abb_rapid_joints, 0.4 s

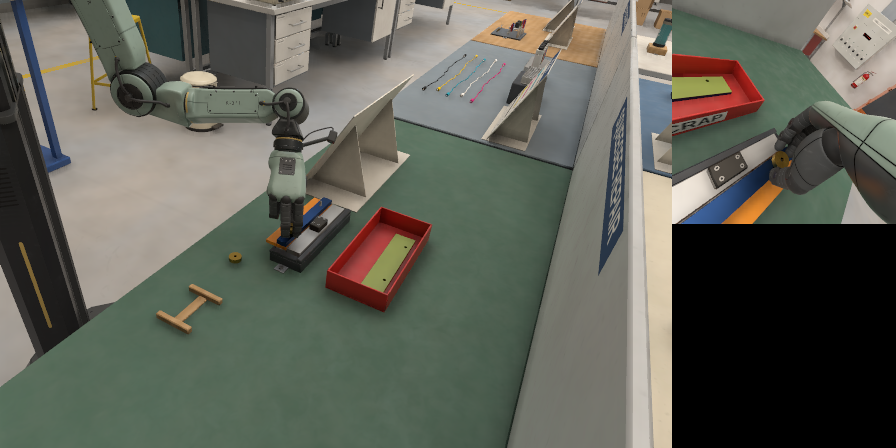R joints 30 11 86 -37 -92 80, 445 -352 76, 0 1 -100, -40 -92 0, 27, tips 20 32 149, 32 78 150, 8 79 150, -13 51 68. Torso joints 825. Base. Camera 118 -1179 712, 38 72 -57, 91 -41 10
MoveAbsJ [30.4,11.5,86.0,-36.5,-92.2,80.1], vmax, fine, tool0;
g_MoveTo 27.4;
Set_thumb [19.8,32.0,149.2];
Set_index [31.5,78.3,149.9];
Set_middle [8.2,78.7,150.2];
Set_ring [-13.3,51.2,68.2];
Set_torso [825.4];
Set_base [0.0,0.0,0.0];

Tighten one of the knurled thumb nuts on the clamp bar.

MoveAbsJ [35.7,2.8,96.6,-26.4,-72.9,46.3], vmax, fine, tool0;
g_MoveTo 29.9;
Set_thumb [19.7,31.8,148.7];
Set_index [30.5,80.3,149.9];
Set_middle [8.2,80.6,149.6];
Set_ring [-13.3,48.6,78.0];
Set_base [0.1,0.1,0.0];
